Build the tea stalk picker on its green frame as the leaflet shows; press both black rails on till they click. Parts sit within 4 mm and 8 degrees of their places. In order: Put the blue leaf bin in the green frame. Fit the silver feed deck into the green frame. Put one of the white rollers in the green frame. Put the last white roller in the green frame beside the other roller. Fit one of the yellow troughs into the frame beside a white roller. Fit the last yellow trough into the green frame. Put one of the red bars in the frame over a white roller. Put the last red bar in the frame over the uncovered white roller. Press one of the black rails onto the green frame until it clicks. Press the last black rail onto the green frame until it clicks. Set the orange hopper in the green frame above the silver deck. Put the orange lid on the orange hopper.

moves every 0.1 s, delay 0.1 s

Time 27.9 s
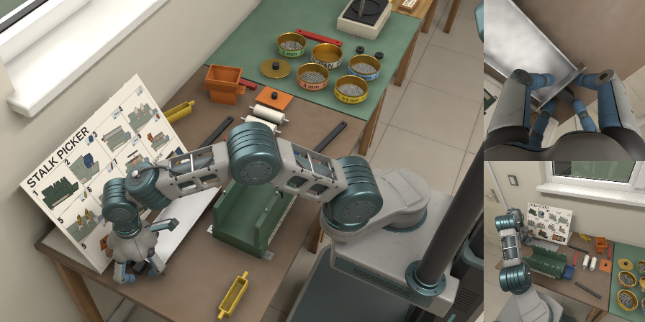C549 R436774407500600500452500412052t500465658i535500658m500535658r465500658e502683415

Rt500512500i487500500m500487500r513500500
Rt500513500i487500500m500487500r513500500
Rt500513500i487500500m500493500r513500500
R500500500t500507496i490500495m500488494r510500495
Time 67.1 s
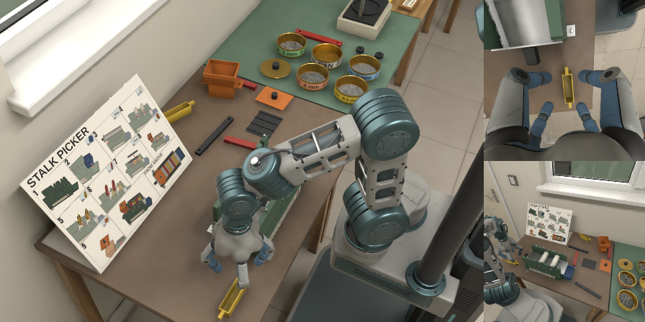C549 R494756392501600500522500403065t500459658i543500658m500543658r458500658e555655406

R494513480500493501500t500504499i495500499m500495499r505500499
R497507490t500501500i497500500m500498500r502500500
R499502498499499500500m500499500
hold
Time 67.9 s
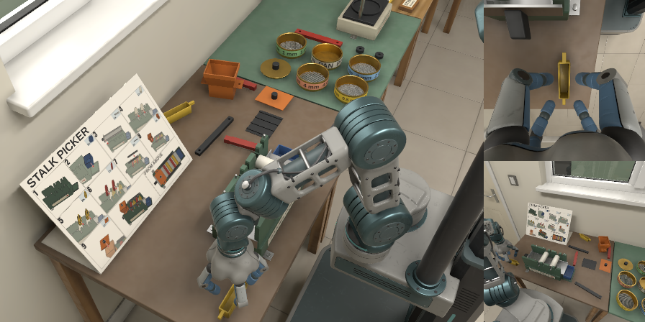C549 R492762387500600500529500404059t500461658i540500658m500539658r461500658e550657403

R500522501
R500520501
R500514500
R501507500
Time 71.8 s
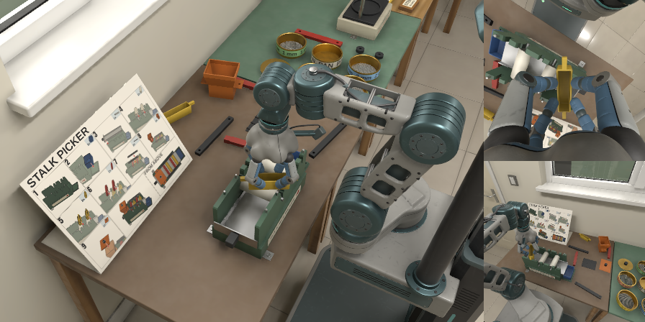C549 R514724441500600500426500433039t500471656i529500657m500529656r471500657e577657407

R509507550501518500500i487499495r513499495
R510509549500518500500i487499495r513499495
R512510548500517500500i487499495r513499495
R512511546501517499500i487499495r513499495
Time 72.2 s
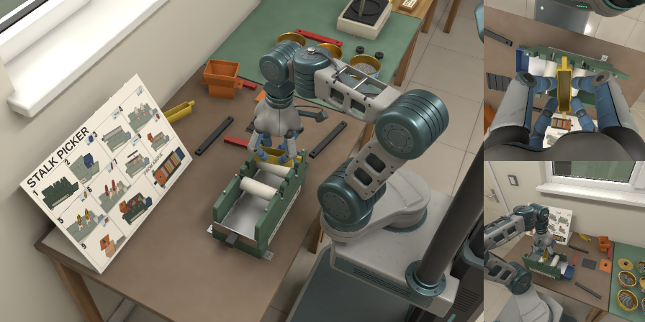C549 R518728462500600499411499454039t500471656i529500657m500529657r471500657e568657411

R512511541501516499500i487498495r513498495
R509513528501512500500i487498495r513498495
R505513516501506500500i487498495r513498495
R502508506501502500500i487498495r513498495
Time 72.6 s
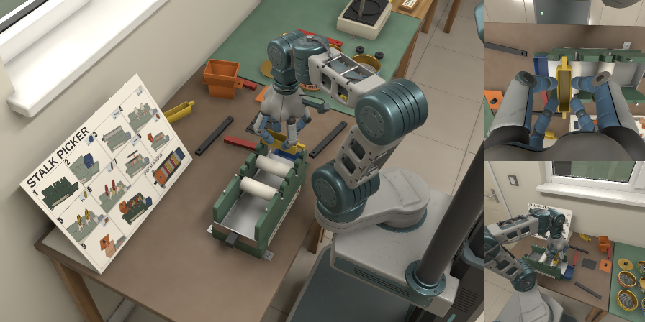C549 R522733475500600499404500471039t500471656i529500657m500529657r471500657e562656416

Ri487498495r513498495
Ri487498495r513498495
Ri487498495r513498495
R499501500i487498495r513498495
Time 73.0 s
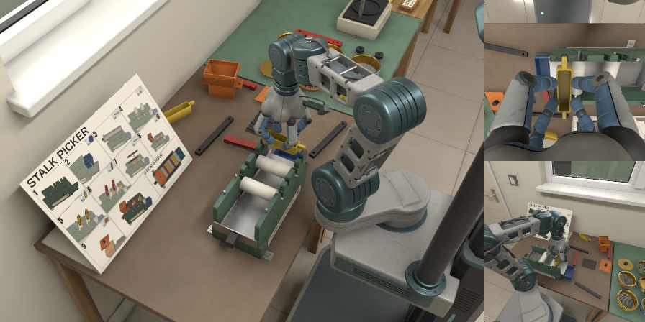C549 R523734476500600500404500471039t500471656i529500657m500529657r471500657e562656416

R500508499i487498495r513498495
R500517499i487498495r513498495
R500522499i487498495r513498495
R500523500i487498495r513498495
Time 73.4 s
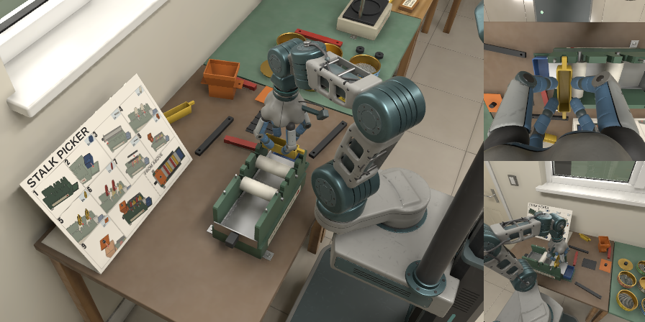C549 R522740475500600500404500471039t500471656i529500657m500529657r471500657e561655418

R501519500i487498495r513498495
R500513500i487498495r513498495
R500509500i486498495r513498495
R500507500i487498495r513498495
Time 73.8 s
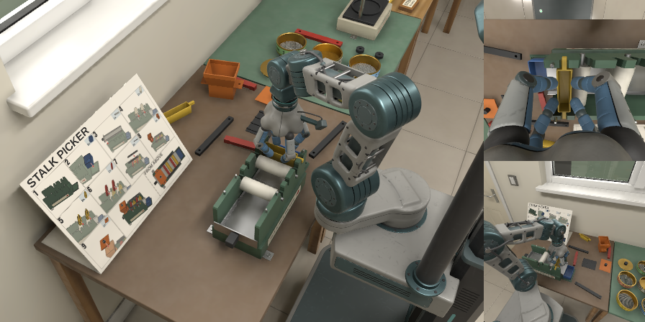C549 R522746475500600500404500471039t500471656i529500657m500529656r471500657e560655419

R500504500i486498494r513498495
Ri487498495r513498495
Ri487498495r513498495
Ri487498495r513498495
R500500500i487498495r513498495
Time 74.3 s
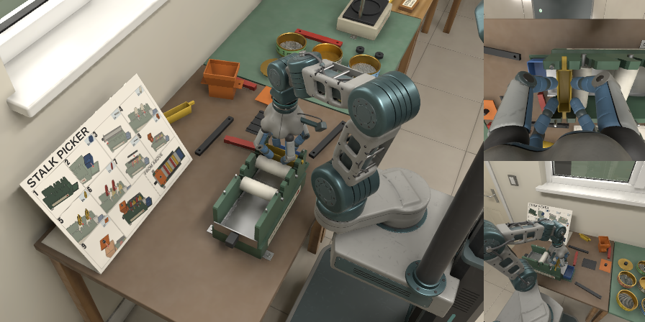C549 R523747475500600500404500471039t500471656i529500657m500529656r471500657e560655420

Ri487498495r513498495
Ri487498495r513498495
Ri487497495r513497495
Rt500507497i489498495m500490496r511498495
Rt500503499i495499498m500496498r505499498
Rt500499500i501500500m500501500r499500500
Rt500497500i503500500m500503500r497500500
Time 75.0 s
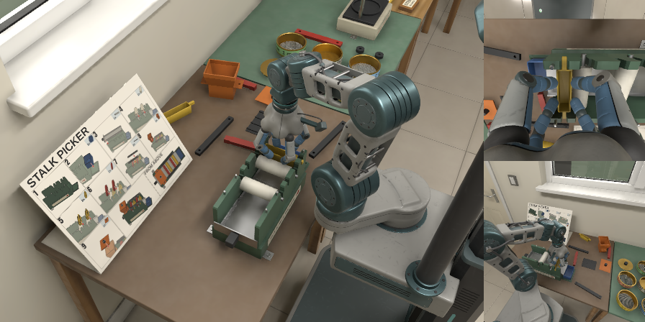C549 R523747475500600500404500471040t500470657i529500657m500530656r470500657e560655420

Rt500495500i505500500m500504500r496500500
Ri504500500m500504500
Rt500498500r498500500
Ri503500501m500504501
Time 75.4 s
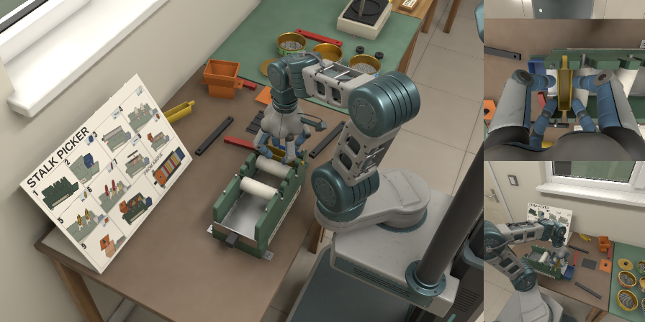C549 R523747475500600500404500471047t500466657i532500656m500532656r466500657e560655420

R500500500i504500501
R500492500m500504501
R499481500i504500501m500504501r499500500
R490471506500497500500t500499500r498500500
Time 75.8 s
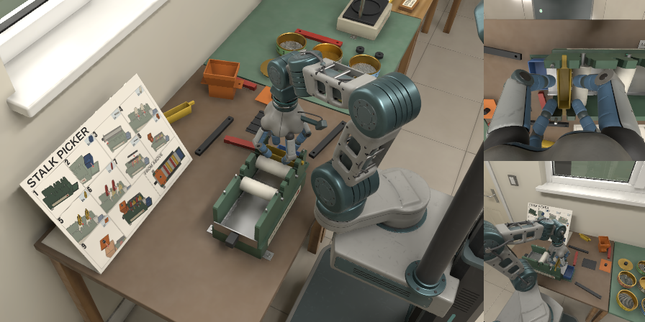C549 R522743475500600500404500471051t500466657i535500657m500535657r466500657e561655418

R479466514500492500500t500497500i503500500m500502500r497500500
R468477523500487500500m500502500r497500500
R460493529500483500500t500496501i503500501m500503501r496500501
R456506533499482500500
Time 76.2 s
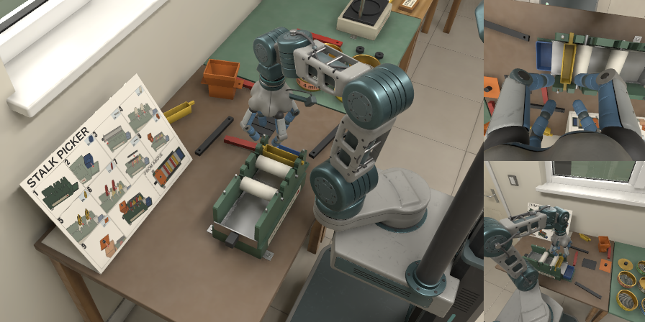C549 R510734484500600500411500455056t500463657i538500657m500537657r463500657e555654429

R456514534500482500500i502500500m500502500
R459520535500483501500m500501500r499500500
R462524535500483501500
R465526537500484501500
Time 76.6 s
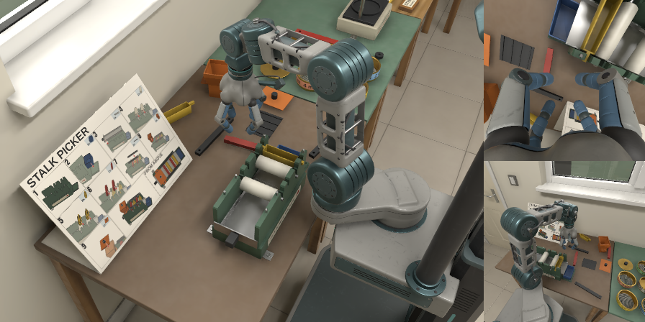C549 R493741499501600499425500434059t500461658i539500657m500539657r461500658e540656449

R467527538501485501500
R467527538501485502500
R466526538500484502500
R464523537500483501500e469527538
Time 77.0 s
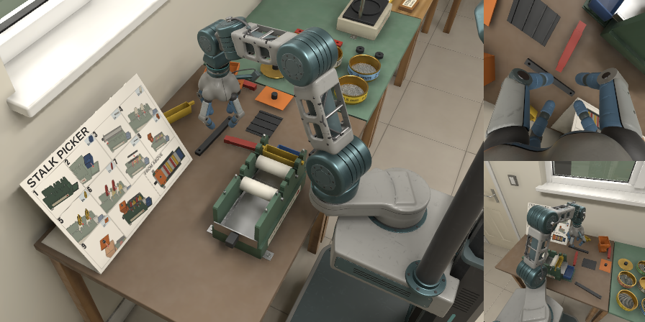C549 R479752515501600499442500419059t500461658i540500657m500539658r461500657e527664467

R461520536501482501500
R458519534501481501500
R458518535501481501500
R458517535500482501500
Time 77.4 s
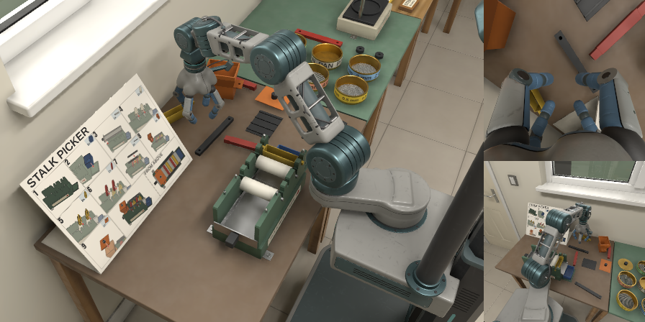C549 R462760530501600500466500406059t500461658i540500657m500539658r461500657e514679483

R458515532500482501500
R466513526501485502500
R476511518501489502500
R487506509500494501500
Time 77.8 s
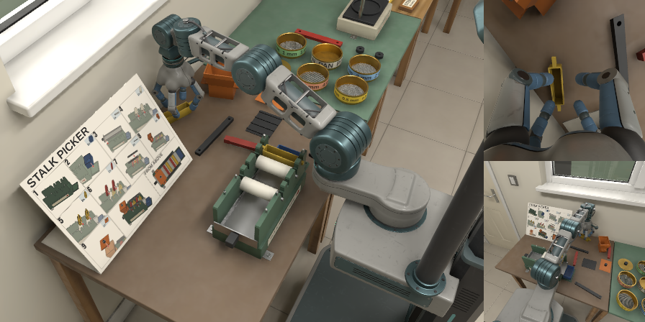C549 R448765540501600500487500401059t500461658i540500657m500539658r461500657e505701497

hold
R499501502
hold
hold
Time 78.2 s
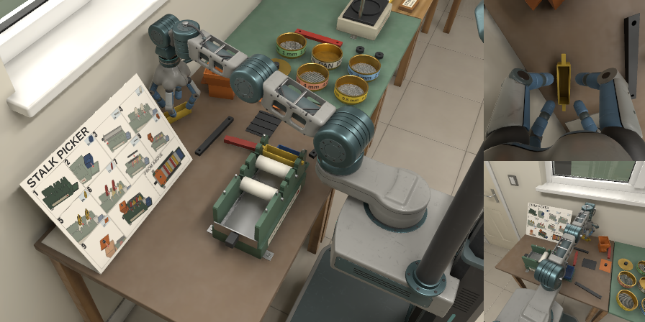C549 R447766541500600500489500401059t500461658i540500657m500539658r461500657e505707500

hold
hold
R500505500
R500510500
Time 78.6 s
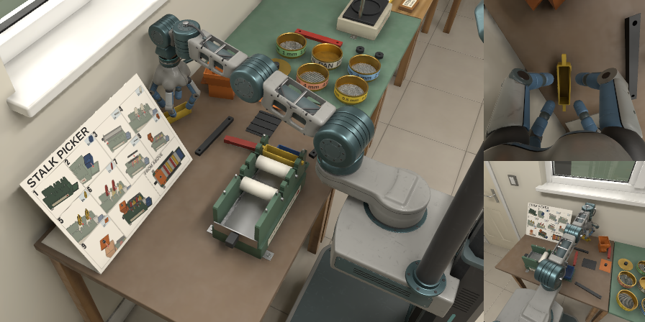C549 R447767541500600500489500401059t500461658i540500657m500539658r461500657e505707500

R500511500
R500509500
R500506501
hold
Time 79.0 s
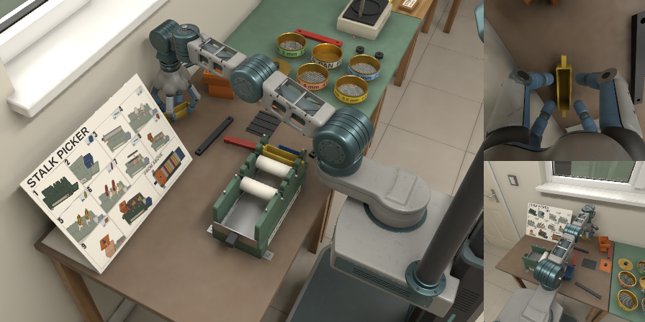C549 R447771541500600500489500401059t500461658i540500657m500539658r461500657e505706499

hold
Rt500506500i495500500m500494500r506500500
Rt500512500i489500500m500488500r512500500
Rt500512500i489500500m500488500r512500500
Rt500506500i489500500m500493500r507500500
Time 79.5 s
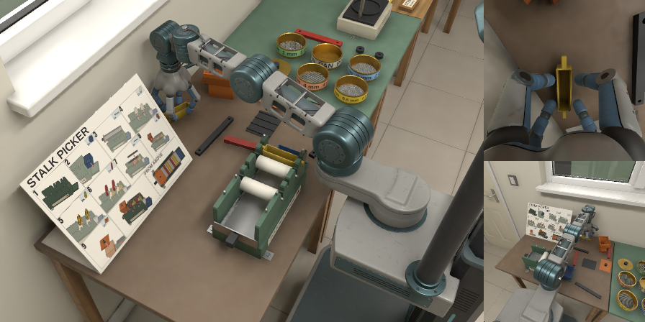C549 R447771541500600500489500401044t500469658i533500657m500532658r468500658e505706499

Rt500501499i499500499m500498499r502500499
Rt500505498i494500497m500492497r507500497
Rt500509496i488500494m500487494r513500494
Rt500511496i485500494m500484493r516500493
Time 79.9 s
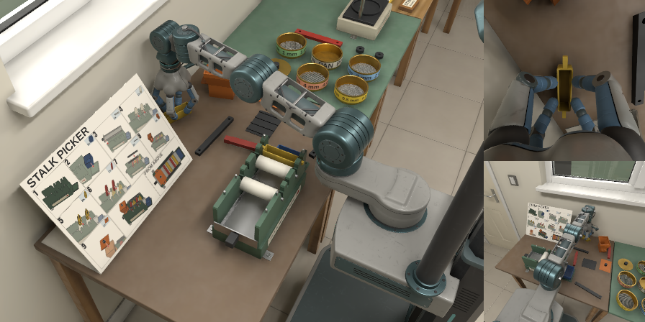C549 R447771541500600500489500401040t500471658i531500657m500530658r470500658e505706499

hold
hold
R503490496500501500500
R507481490500504500500
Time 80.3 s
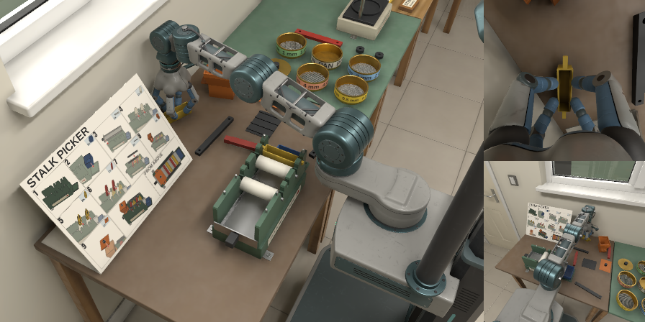C549 R447771541500600500489500401038t500472657i530500657m500529657r471500657e505704499

R514476478501509500500
R522476467501514500500
R529475460500517500500e520446456
R532475458500518499500
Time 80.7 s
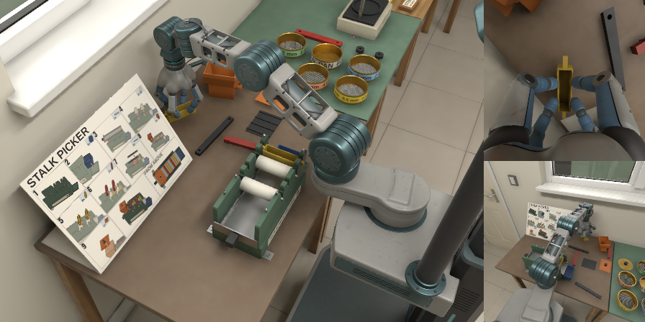C549 R453760531499600501473500404038t500472657i530500657m500529657r471500657e511681484

R532475458499517499500
R531475458499517499500
R532475459499517499500
R532476459499517498500
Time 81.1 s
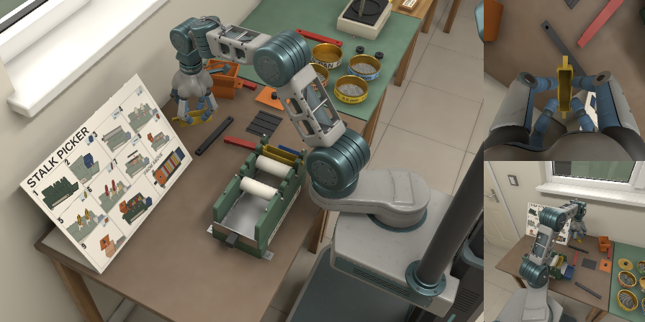C549 R467750513499600501450500414038t500472657i530500657m500529657r471500657e523665466

R533476460499516498500
R534476460499516499500
R535477460499516499500
R535478460499516498500
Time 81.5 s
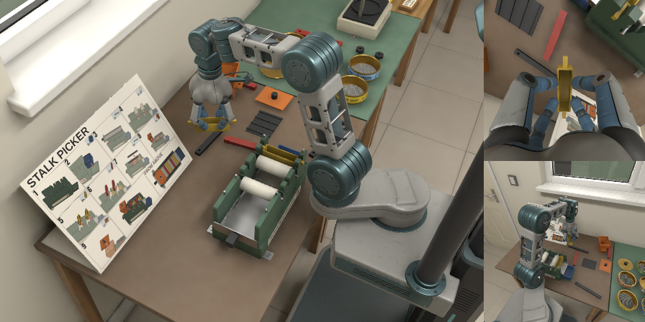C549 R481739496498600501430499428038t500472657i530500657m500529657r471500657e538657448

R535481460499516498500
R536484459499516499500
R536488457499516499500
R536492456499516499500
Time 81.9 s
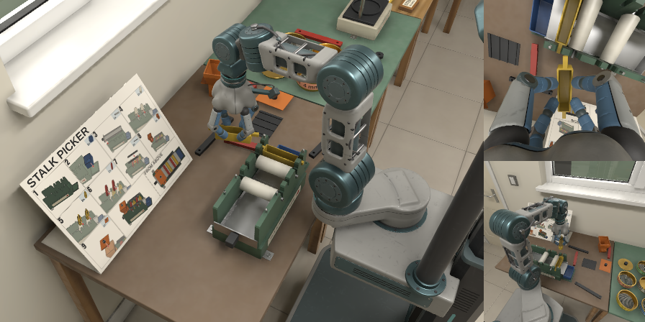C549 R496732478499600501415499447038t500472657i530500657m500529657r471500657e554654430

R535496457499516498500e534503459
R533500459499515498500
R524506468499511499500
R514510482500507499500
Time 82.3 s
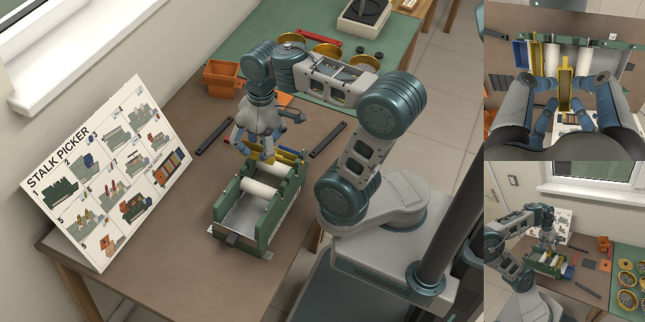C549 R510731460499600500406499467038t500472657i530500657m500529657r471500657e568656414

R506508493
hold
hold
hold
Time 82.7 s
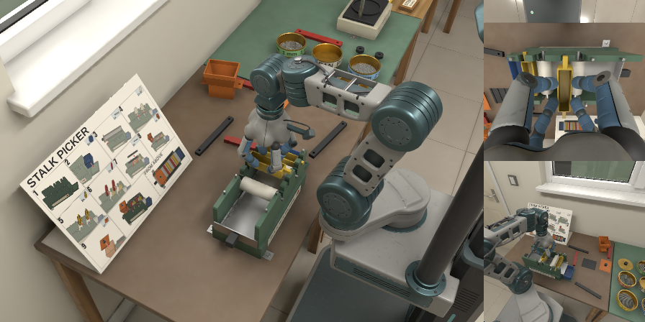C549 R512734457500600501404500471038t500472657i530500657m500529657r471500657e569656413

R500508500499499500500
R500516501
R500522501500499500500
R500523500
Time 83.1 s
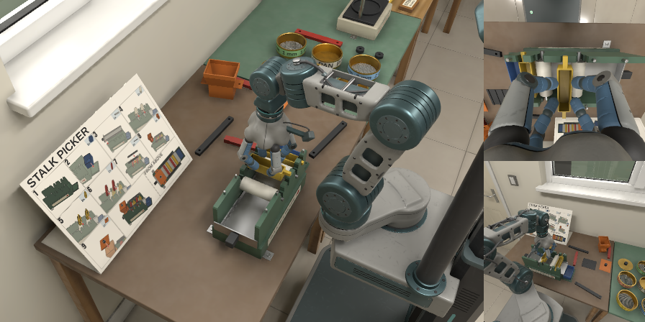C549 R512738457500600500405500470038t500472657i530500657m500529657r471500657e567656414

R501519500
R500513500
R500509500
R500507500
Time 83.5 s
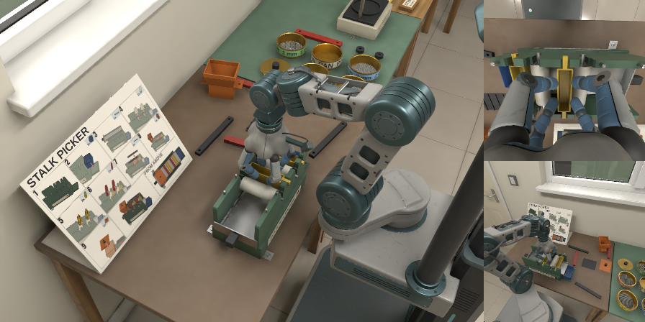C549 R512746457500600500405500470038t500472657i530500657m500529657r471500657e566655416

R500505500
hold
hold
R500500500
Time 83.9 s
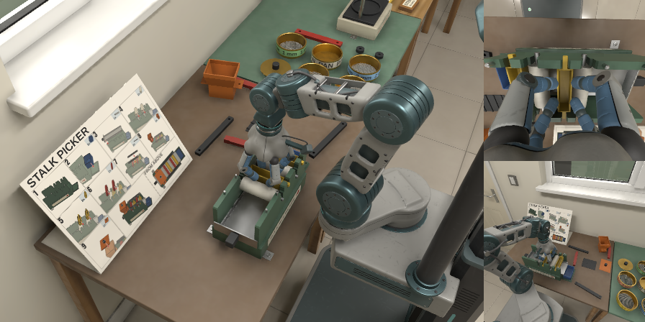C549 R512747457500600500405500470038t500472657i530500657m500529657r471500657e566655416

hold
hold
hold
Rt500508497i488500496m500488495r512500496
Rt500503498i495500498m500495498r505500498
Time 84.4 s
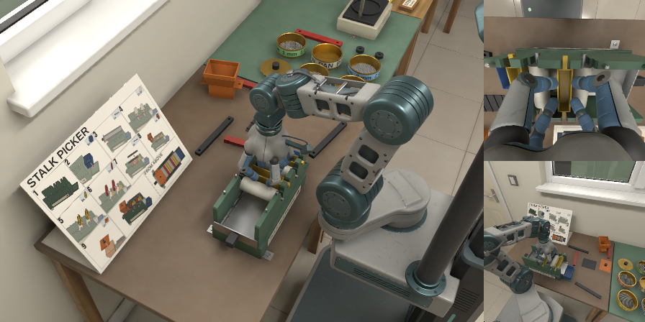C549 R512747457500600500405500470038t500472657i530500657m500529657r471500657e566655416

Rt500499500i501500500m500501500r499500500
Rt500497500i503500500m500503500r497500500
Rt500496500i505500500m500505500r496500500
Rt500493500i507500500m500507500r494500500
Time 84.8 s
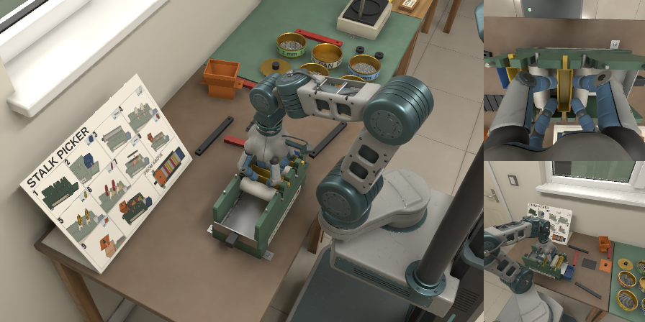C549 R512747457500600500405500470043t500469657i532500657m500531657r468500657e566655416

Rt500493500i508500501m500507501r494500500
Rt500496500i508500501m500507501r497500500
Rt500500501m500506501
R499493501t500501500i507500501m500506501r501500500
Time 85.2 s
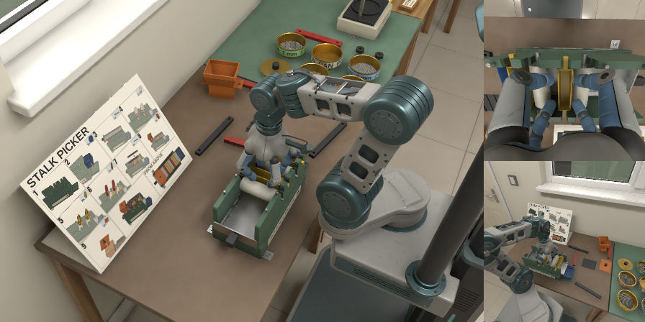C549 R512747457500600500405500470053t500463657i537500656m500535657r463500657e566655416

R499484503t500501500i506500502
R495476516i499500501m500500501
R490472532500501500500i495500500m500497500
R485478544500502499500
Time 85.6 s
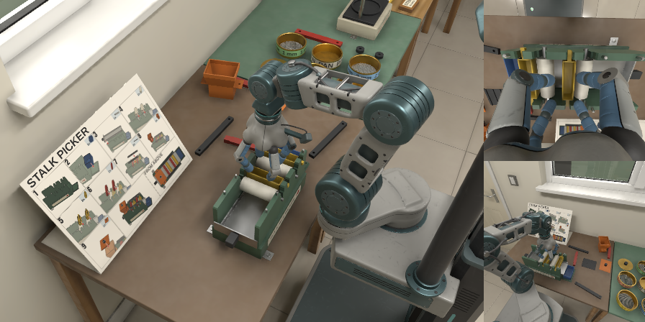C549 R510737464500600500405500470055t500464657i540500658m500538658r464500657e564655418

R483486549500503500500
R482495552500503500500i498500500
R482501553500503500500
R485507552500500500500
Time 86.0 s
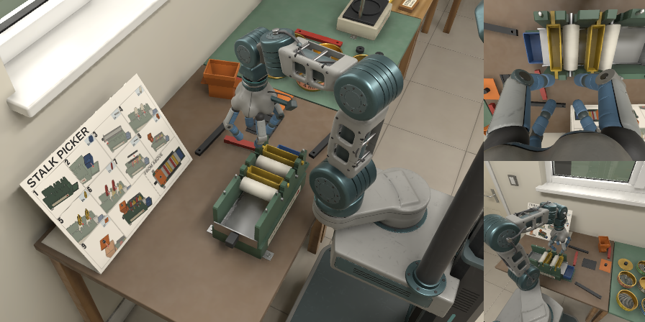C549 R503734486501600500403501474054t500464657i536500657m500537657r464500657e551654435

R489513551500496501500
R493525546501493501500
R498537538501491501500
R500545524501491501500
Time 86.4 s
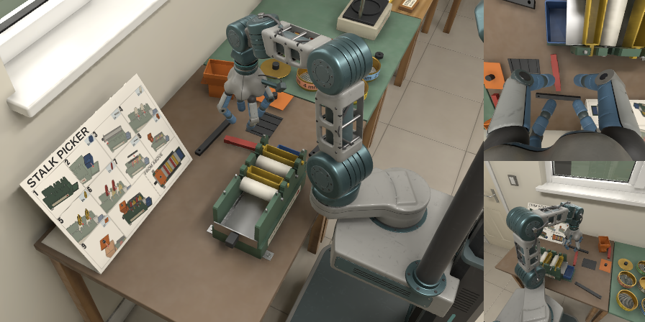C549 R500744505501600499406500466054t500464657i536500658m500537657r464500657e542656452

R502548514501494501500
R501541506501497500500
R501530501
R501517499
